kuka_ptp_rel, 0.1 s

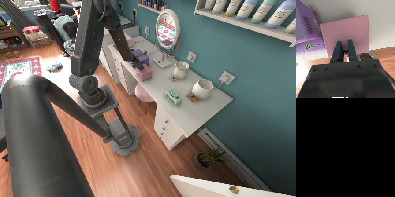R joints -27 37 127 -126 20 -26, 412 188 107, 53 -3 -85, -5 -100 0, 15. Camera 61 -439 637, 33 49 -81, 83 -56 0

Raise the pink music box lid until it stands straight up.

PTP_REL {A1 -0.04, A2 -0.18, A3 0.06, A4 0.27, A5 -0.08, A6 -0.27}
GRIP(12.8)
